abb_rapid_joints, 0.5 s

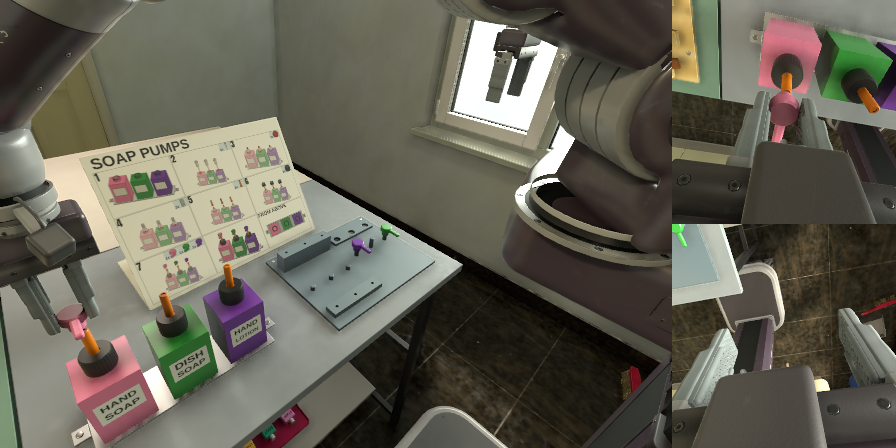R joints 17 4 17 119 0 40 -16, 349 -274 362, 0 -1 -100, 0 -100 1, 94. L joints 45 58 16 53 -3 54 -43, 431 566 205, -5 1 -100, 0 -100 -1, 27. Torso joints 860. Base. Camera 35 536 519, 59 -59 -55, -68 -73 5
T_ROB_R: MoveAbsJ [16.6,3.6,17.0,119.2,-0.4,40.1,-16.3], vmax, fine, tool0;
T_ROB_R: g_MoveTo 94.0;
T_ROB_L: MoveAbsJ [44.5,58.2,16.2,53.4,-2.8,53.7,-42.9], vmax, fine, tool0;
T_ROB_L: g_MoveTo 26.6;
Set_torso [859.7];
Set_base [0.0,0.0,0.0];

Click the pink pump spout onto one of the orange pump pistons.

T_ROB_L: MoveAbsJ [44.4,59.4,16.6,53.0,-2.8,52.5,-42.8], vmax, fine, tool0;
T_ROB_L: g_MoveTo 0.9;
Set_base [-0.2,0.0,0.0];
